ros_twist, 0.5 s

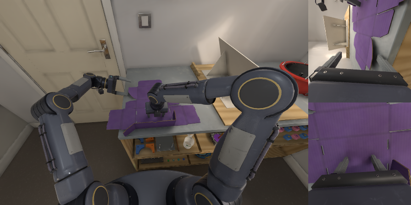R 440 -46 16, 21 0 -98, 1 -100 0, 70. L 637 124 66, 1 -94 -34, 0 34 -94, 110. Base. Head -4 48. Camera 50 -6 559, 67 -5 -74, -8 -100 0

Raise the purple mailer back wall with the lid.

right_twist: {linear: {x: 0.000, y: 0.000, z: 0.000}, angular: {x: 0.00, y: 0.00, z: 0.00}}
right_gripper: {position: 0.070}
left_twist: {linear: {x: -0.009, y: -0.105, z: 0.009}, angular: {x: 0.01, y: -0.09, z: -0.04}}
left_gripper: {position: 0.110}
cmd_vel: {linear: {x: 0.000, y: 0.000}, angular: {z: 0.000}}
head: {pan: 0.00, tilt: 0.00}
